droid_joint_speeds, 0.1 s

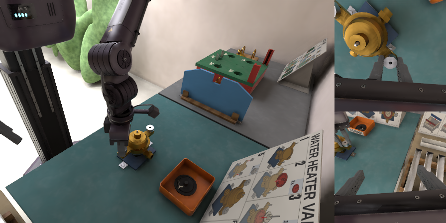R joints -23 127 -44 144 40 -18 -103, 385 -271 193, 74 30 -60, 42 -91 5, 110. L joints 102 -1 -128 79 -53 18 32, 494 -14 88, 0 0 -100, 64 -77 0, 25. Torso joints 745. Base. Camera 799 -279 548, -42 68 -61, 80 59 11

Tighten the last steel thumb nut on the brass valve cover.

[-0.03, -0.04, 0.01, -0.02, 0.00, -0.01, -0.03, 0.00, -0.02, -0.01, 0.00, -0.02, -0.01, -0.02, -2.13, 1.00, 0.009, 0.000, 0.000, 0.00]
